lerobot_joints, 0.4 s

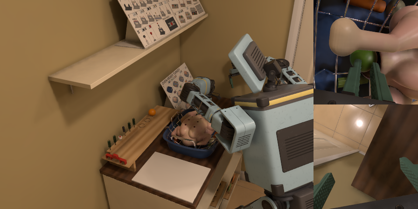R joints 128 17 -100 50 -73 110 -133, 593 -204 225, -27 -10 -96, 21 96 -16, 110. L joints 125 14 -113 75 -70 100 -85, 509 140 112, -30 33 -90, -56 70 44, 17. Torso joints 430. Base. Camera -855 936 1097, 82 -29 -49, -36 -93 -7
{"right_j1.pos": 127.5, "right_j2.pos": 17.3, "right_j3.pos": -99.5, "right_j4.pos": 50.3, "right_j5.pos": -72.7, "right_j6.pos": 110.5, "right_j7.pos": -133.2, "right_grip.pos": 100, "left_j1.pos": 124.9, "left_j2.pos": 13.8, "left_j3.pos": -112.6, "left_j4.pos": 74.8, "left_j5.pos": -70.1, "left_j6.pos": 99.9, "left_j7.pos": -84.7, "left_grip.pos": 15, "t1.pos": 430.4, "forward.pos": 0.0, "left.pos": 0.0, "turn_left.pos": 0.0}

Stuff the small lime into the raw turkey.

{"right_j1.pos": 127.6, "right_j2.pos": 17.3, "right_j3.pos": -99.5, "right_j4.pos": 50.4, "right_j5.pos": -72.7, "right_j6.pos": 110.5, "right_j7.pos": -133.1, "right_grip.pos": 100, "left_j1.pos": 125.2, "left_j2.pos": 15.1, "left_j3.pos": -112.7, "left_j4.pos": 76.8, "left_j5.pos": -70.2, "left_j6.pos": 99.7, "left_j7.pos": -84.0, "left_grip.pos": 7, "t1.pos": 430.4, "forward.pos": -0.1, "left.pos": 0.0, "turn_left.pos": 0.0}
